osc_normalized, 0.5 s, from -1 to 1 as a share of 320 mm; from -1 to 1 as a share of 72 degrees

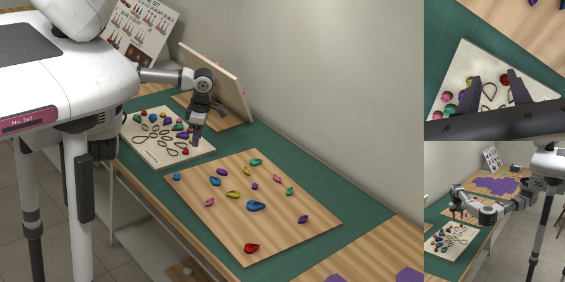R 687 117 872, 1 0 -100, -76 -65 -1, 42. Base. Camera -296 -977 1843, 58 60 -55, 77 -63 11

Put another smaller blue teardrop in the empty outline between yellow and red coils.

[-0.097, -0.362, -0.014, 0.000, 0.003, -0.309, 0.24, 0.000, 0.000, 0.000]
